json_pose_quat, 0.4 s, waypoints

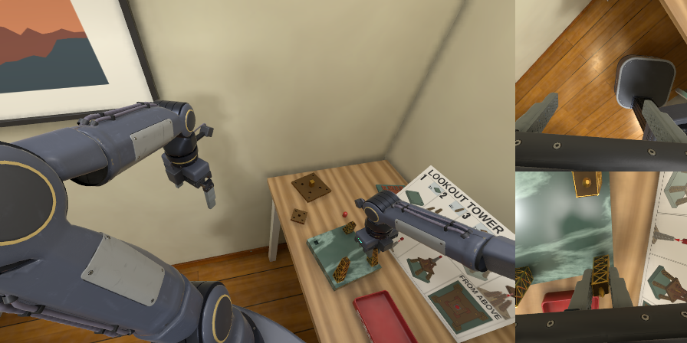R 527 -53 102, 8 -21 -97, 82 -54 19, 20. L 263 410 329, 0 0 -100, 0 -100 0, 110. Base. Camera 39 48 800, 58 41 -71, 58 -82 0
{"right": {"position": [0.527, -0.053, 0.102], "rotation": [0.112, 0.879, 0.464, -0.012], "gripper": 0.020}, "left": {"position": [0.263, 0.410, 0.329], "rotation": [0.000, 1.000, 0.000, -0.001], "gripper": 0.110}, "base": [0.000, 0.000, 0.000]}

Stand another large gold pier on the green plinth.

{"right": {"position": [0.527, -0.052, 0.093], "rotation": [0.111, 0.879, 0.464, -0.010], "gripper": 0.000}}
